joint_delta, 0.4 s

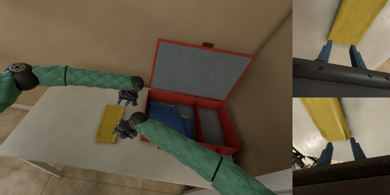R joints 103 53 -117 120 -72 49 -127, 638 -144 85, -8 47 -88, 2 -88 -48, 44. L joints 90 8 -100 72 89 -102 -90, 846 -78 84, -11 36 -93, -42 83 37, 44. Torso joints 605. Base. Camera 357 -304 799, 64 10 -76, 30 -95 12

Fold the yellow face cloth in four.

R528480476486513501633500 L494578533596506564650500 T507 B500500500
